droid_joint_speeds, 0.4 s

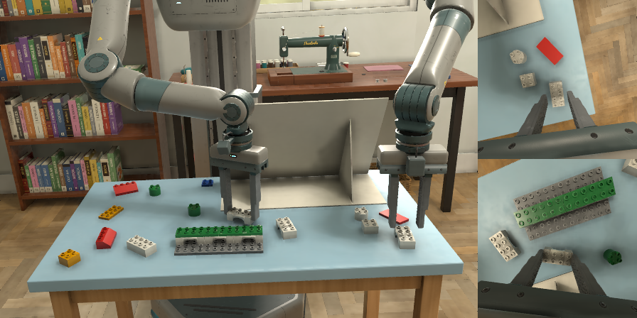R joints 51 -3 -92 79 -129 83 104, 456 143 26, -1 0 -100, -33 -94 0, 63. L joints 63 63 -102 86 78 -54 32, 520 512 50, 0 0 -100, -7 100 0, 46. Torso joints 844. Base. Camera 1476 335 557, -92 -17 -36, -17 98 -5

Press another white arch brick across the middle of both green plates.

[0.25, 0.11, 0.02, 0.02, 0.25, 0.00, -0.69, 0.59, 0.00, 0.00, 0.00, 0.00, 0.00, 0.00, 0.00, 0.64, 0.000, 0.000, 0.000, 0.000]
